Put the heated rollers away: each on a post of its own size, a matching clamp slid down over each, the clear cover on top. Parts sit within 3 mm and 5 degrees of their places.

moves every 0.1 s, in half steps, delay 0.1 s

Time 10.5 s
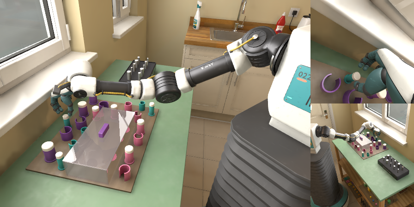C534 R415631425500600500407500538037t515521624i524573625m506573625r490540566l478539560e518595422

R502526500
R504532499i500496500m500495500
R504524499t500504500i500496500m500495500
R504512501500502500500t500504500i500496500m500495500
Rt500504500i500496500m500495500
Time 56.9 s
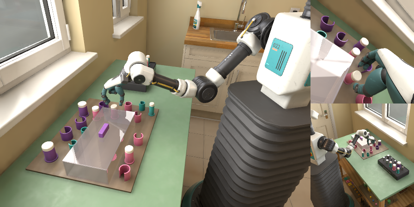C534 R462631447500600500402500522045t515517625i524577625m506577626r490540566l479539560e560611450

R502512500t500505500i500495500m500494500
R500528500
R502534500t500505500i500495500m500494500
R502526500t500505500i500495500m500494500
R502512500t500504500i500495500m500494500
Rt500505500i500495500m500494500
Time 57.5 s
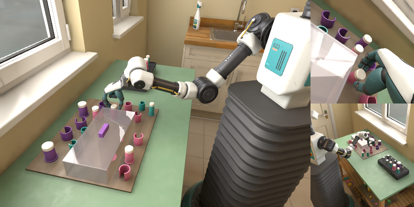C534 R462637447500600500402500522031t515523625i524570626m506568626r490540566l479539560e562613451

Rt500505500i500495500m500494499
Rt500501500i500495500m501499499
Rt500502499i500499500m500498499
Rt501507498i500498499m500496498r500500499l500500499
Rt501513497i499497498m500494498r500500497l500500498
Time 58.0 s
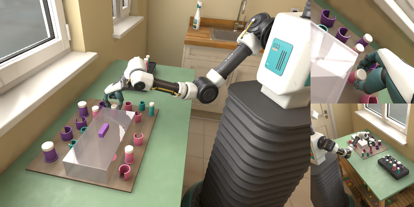C534 R462638447500600500402500522026t515525625i524565626m506565626r490540566l479539560e562613451

R502494498t501514497i499495498m500493498l501500497
R502482500r500500497
R503466505i499494499r500500497l501501497
R506442523500502500500t501512497r500500497
R509426544500506500500r500500497l500500498
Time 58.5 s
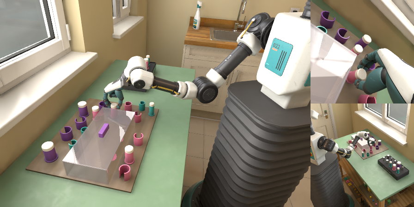C534 R462634448500600500402500522023t515527624i524565625m506564626r490540562l479539556e561612452

R511424571500508500500r500500497l500500498
R513436589500508500500
R515448604500510500500r500501497l500501498
R516460608500510500500
R516470610500510500500
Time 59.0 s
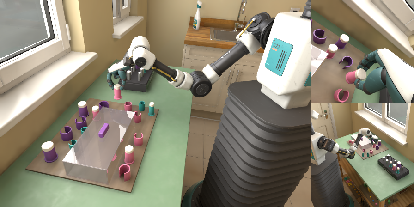C534 R465618469500600500404500529023t515526624i524565625m506564626r490541558l479540553e557611469

R516474610500510500500r500501499l500501499
R516476612500512500500
R517478614500512500500
R516478612500510500500r500501499l500501499
R518478612500510500500
